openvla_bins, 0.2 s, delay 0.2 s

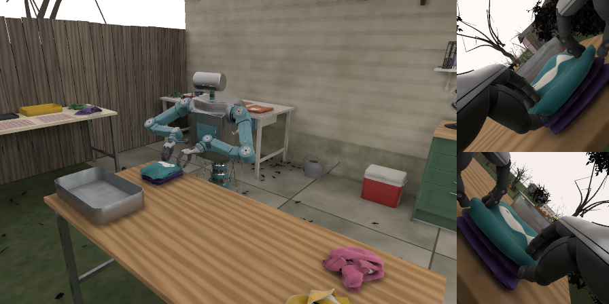R -400 50 1903, -17 98 -10, -28 -15 -95, 23, tips 15 28 124, 21 66 125, 4 65 125. L -288 81 1823, -40 92 6, 72 27 64, 23, tips 15 -28 124, 21 -66 125, 4 -66 125. Base. Camera 1576, 2 -94 -34

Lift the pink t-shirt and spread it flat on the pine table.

127 117 125 147 131 123 81 128 126 128 128 129 128 128 130 128 130 117 123 139 133 113 85 128 130 128 128 126 128 128 126 128 128 128 128
